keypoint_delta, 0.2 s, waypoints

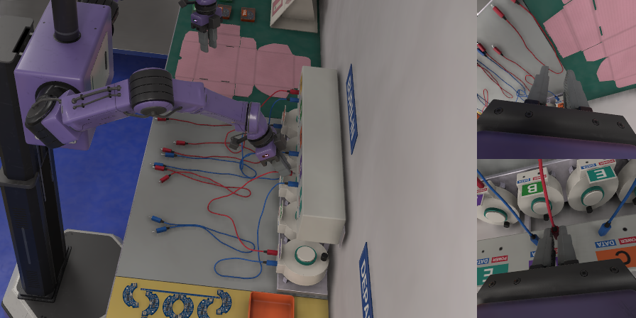R 249 1315 1320, 57 82 -4, 7 0 100, 11. L 22 1297 1845, 12 98 -12, 69 0 72, 27. Base. Camera 2329, 6 70 71, 100 -9 0

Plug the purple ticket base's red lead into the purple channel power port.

R509500499501500512500500490 L500500500500500499500500499 B500500500
